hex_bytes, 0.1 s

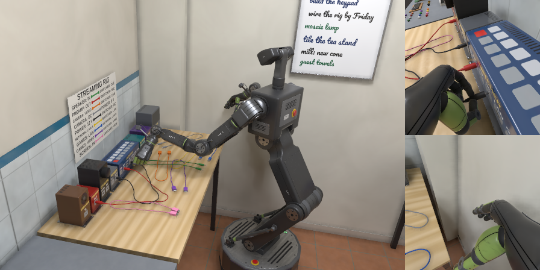R 226 846 2279, -40 88 -26, -52 2 85, 96, tips 15 -12 123, 21 106 124, 4 106 125, -13 107 122, -28 104 102. L -341 993 1735, -42 90 9, 19 -1 98, 0, tips 18 -35 106, 19 -56 108, 7 -45 63, -10 -43 56, -22 -42 51. Base. Camera 1826, 2 42 91, 100 -4 0

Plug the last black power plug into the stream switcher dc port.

8008008008008008000008008008008008008008008008008008008008008008008028038018087FD7F4FFF800800800800800800800800800800800800800800800800800800
